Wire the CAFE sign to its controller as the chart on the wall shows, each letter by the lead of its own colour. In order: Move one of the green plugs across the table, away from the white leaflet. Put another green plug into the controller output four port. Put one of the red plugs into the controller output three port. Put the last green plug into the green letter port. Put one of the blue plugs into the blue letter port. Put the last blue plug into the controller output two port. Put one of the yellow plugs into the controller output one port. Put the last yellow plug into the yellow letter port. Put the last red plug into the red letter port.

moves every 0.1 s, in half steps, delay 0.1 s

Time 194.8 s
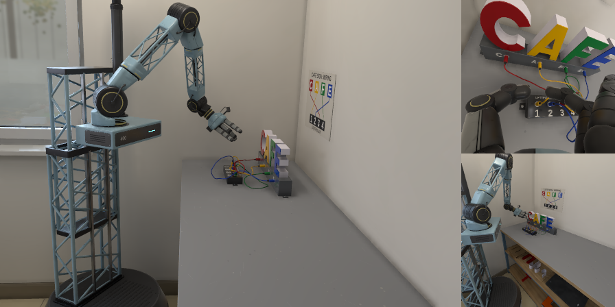C513 R506609794576563484506468405025t500475658i530623659m500523660r470624657e441459756

R435494446496494495500
R441502459497496498500
R453506474497498498500
R463508484
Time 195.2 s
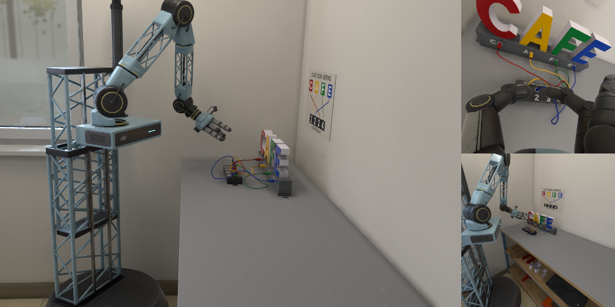C513 R492607783578561486509466406025t500475658i530623659m500523660r470624657e437456755

R479506492
hold
hold
hold
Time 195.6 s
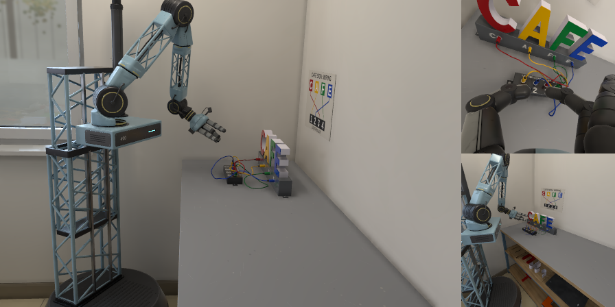C513 R489608782579560485509465407025t500475658i530623659m500523660r470624657e437457756

hold
hold
hold
hold
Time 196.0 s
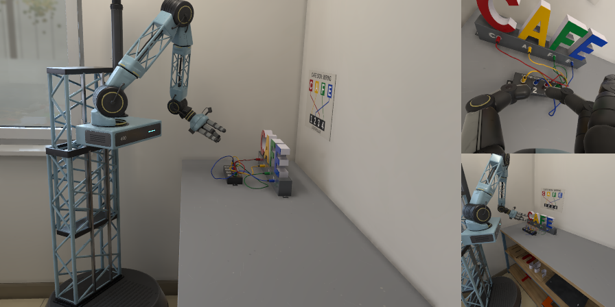C513 R489608782578560485509465407025t500475658i530623659m500523660r470624657e437457756

hold
hold
